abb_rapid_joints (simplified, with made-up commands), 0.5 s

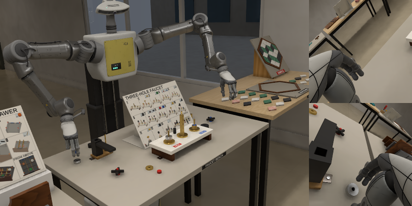R joints 55 99 -125 125 -19 -45 138, 378 -503 55, 0 -1 -100, 91 -41 0, 48, tips 13 18 134, 26 82 135, 6 82 135, -11 43 71. L joints 93 79 -130 109 31 -17 81, 641 382 172, 0 0 -100, -97 26 0, 61, tips 12 -12 134, 25 -90 135, 7 -90 135, -11 -43 71. Torso joints 807. Base. Camera 1692 -1121 717, -72 63 -30, 67 74 -6
T_ROB_R: MoveAbsJ [54.8,99.1,-125.1,125.0,-19.4,-44.5,137.9], v10, fine, tool0;
T_ROB_R: g_MoveTo 47.7;
T_ROB_R: Set_thumb [13.3,18.5,133.7];
T_ROB_R: Set_index [25.6,82.4,135.4];
T_ROB_R: Set_middle [6.4,82.4,135.3];
T_ROB_R: Set_ring [-10.7,43.3,70.8];
T_ROB_L: MoveAbsJ [92.6,79.3,-129.7,109.0,31.3,-16.5,81.4], v10, fine, tool0;
T_ROB_L: g_MoveTo 61.1;
T_ROB_L: Set_thumb [12.3,-12.4,133.8];
T_ROB_L: Set_index [25.4,-89.8,135.1];
T_ROB_L: Set_middle [6.7,-89.6,135.4];
T_ROB_L: Set_ring [-10.7,-43.2,71.4];
Set_torso [806.6];
Set_base [0.0,0.0,0.0];

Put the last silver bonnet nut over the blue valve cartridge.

T_ROB_R: MoveAbsJ [55.1,98.9,-125.0,124.9,-18.6,-44.5,137.5], v10, fine, tool0;
T_ROB_R: g_MoveTo 47.8;
T_ROB_R: Set_thumb [13.2,18.6,133.7];
T_ROB_R: Set_index [25.6,81.8,135.3];
T_ROB_R: Set_middle [6.4,82.3,135.1];
T_ROB_R: Set_ring [-10.7,43.4,70.7];
T_ROB_L: g_MoveTo 61.2;
T_ROB_L: Set_thumb [12.3,-12.2,133.8];
T_ROB_L: Set_index [25.4,-89.0,135.4];
T_ROB_L: Set_middle [6.6,-89.1,135.7];
T_ROB_L: Set_ring [-10.7,-43.0,71.8];
Set_base [0.0,-0.1,0.0];
